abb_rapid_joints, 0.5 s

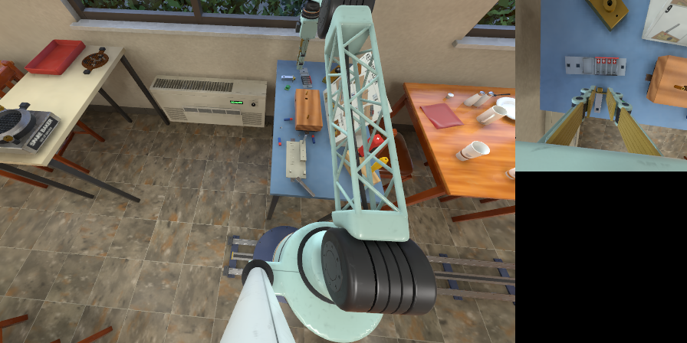R joints -1 74 33 0 74 91, 1125 16 115, -1 0 -100, -100 -1 1, 29. Torso joints 235. Base. Camera 41 214 793, 43 3 -90, 6 -100 0
MoveAbsJ [-0.9,74.1,33.0,-0.1,73.8,90.6], vmax, fine, tool0;
g_MoveTo 29.1;
Set_torso [235.1];
Set_base [0.0,0.0,0.0];

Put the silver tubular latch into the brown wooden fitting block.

MoveAbsJ [-0.8,75.2,35.2,0.0,69.7,90.3], vmax, fine, tool0;
